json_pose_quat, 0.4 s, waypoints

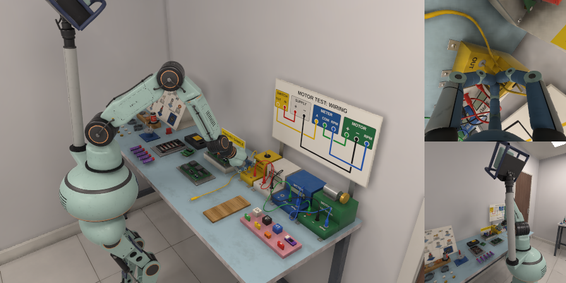R 556 -281 78, 72 1 -69, 69 0 72, 1, tips 0 -7 131, 9 3 134, -8 4 133. Base. Camera -390 -1388 998, 49 73 -48, 83 -56 -2
{"arm": {"position": [0.556, -0.281, 0.078], "rotation": [0.275, 0.648, 0.652, 0.283], "gripper": 0.001, "thumb": [0.000, -0.007, 0.131], "index": [0.009, 0.003, 0.134], "middle": [-0.008, 0.004, 0.133]}, "base": [0.000, 0.000, 0.000]}

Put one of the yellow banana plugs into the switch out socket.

{"arm": {"position": [0.556, -0.282, 0.073], "gripper": 0.000, "thumb": [0.000, 0.002, 0.125], "index": [-0.009, -0.005, 0.119], "middle": [0.009, -0.005, 0.118]}}
